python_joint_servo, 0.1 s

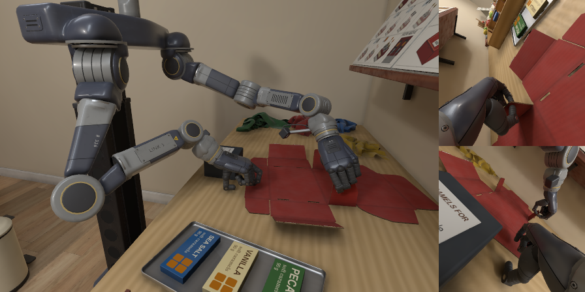R joints 71 34 -120 121 -8 -65 51, 412 -72 6, 23 6 -97, 94 24 24, 31, tips 16 15 107, 16 79 108, 6 44 74, -10 40 66, -21 39 60. L joints -3 71 -67 39 76 -49 -58, 667 -91 52, 37 5 -93, -13 99 0, 0, tips 18 -36 107, 19 -52 109, 6 -44 74, -10 -40 66, -22 -39 60. Torso joints 532. Base. Camera 525 -714 378, -27 90 -34, 96 28 -1
right.servo_j([1.238, 0.597, -2.099, 2.109, -0.144, -1.142, 0.888])
right.gripper.move(0.031)
right.move_thumb(0.016, 0.015, 0.107)
right.move_index(0.016, 0.079, 0.108)
right.move_middle(0.006, 0.044, 0.074)
right.move_ring(-0.010, 0.040, 0.066)
right.move_little(-0.021, 0.039, 0.060)
left.servo_j([-0.052, 1.239, -1.167, 0.679, 1.334, -0.853, -1.015])
left.gripper.move(0.000)
left.move_thumb(0.018, -0.036, 0.107)
left.move_index(0.019, -0.052, 0.109)
left.move_middle(0.006, -0.044, 0.074)
left.move_ring(-0.010, -0.040, 0.066)
left.move_little(-0.022, -0.039, 0.060)
torso.move(0.532)
base.move(0.000, 0.000, 0.000)

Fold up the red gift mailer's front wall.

left.move_thumb(0.018, -0.037, 0.105)
left.move_index(0.020, -0.049, 0.106)
